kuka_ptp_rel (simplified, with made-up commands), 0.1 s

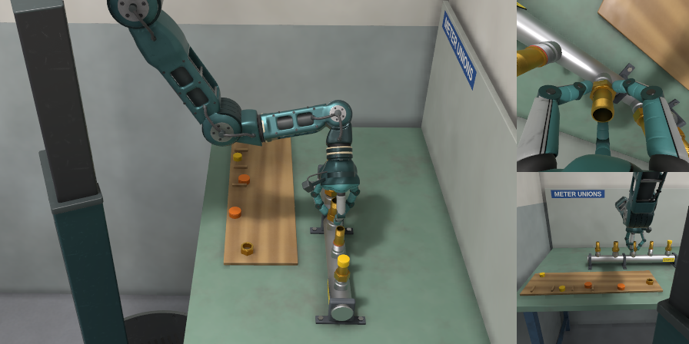R joints 20 22 78 -40 -96 -98, 460 -214 925, 0 0 -100, 31 95 0, 34, tips 0 -26 151, 22 13 151, -22 12 151. Torso joints 811. Base. Camera -158 -1288 1960, 29 75 -60, 93 -36 0

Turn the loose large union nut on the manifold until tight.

PTP_REL {A1 0.60, A2 -2.23, A3 3.47, A4 2.60, A5 5.62, A6 -9.05}
GRIP(35.2)
SET_thumb({thumb_x 0.0, thumb_y -1.1, thumb_z 0.3})
SET_index({index_x 2.0, index_y 1.0, index_z 0.5})
SET_middle({middle_x -1.6, middle_y 0.5, middle_z 0.5})
